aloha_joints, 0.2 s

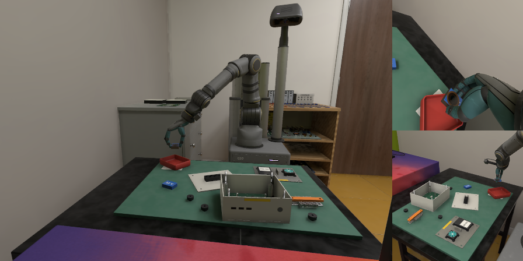R joints 0 12 -41 116 -32 30 69, 370 -315 769, 4 1 -100, 14 -99 -1, 26, tips 13 21 104, 21 59 105, 6 60 105. Torso joints 336. Base. Camera 1182 -65 1010, -96 -19 -21, -20 98 0
[-0.007, 0.216, -0.718, 2.025, -0.553, 0.517, 1.202, 0.32, 0.013, 0.021, 0.104, 0.021, 0.059, 0.105, 0.006, 0.060, 0.105, 0.336, 0.000, 0.000, 0.000]

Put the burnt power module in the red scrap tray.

[-0.043, 0.377, -0.780, 2.032, -0.565, 0.456, 1.370, 0.13, 0.016, 0.047, 0.094, 0.019, 0.045, 0.101, 0.005, 0.047, 0.100, 0.337, 0.000, 0.000, 0.000]
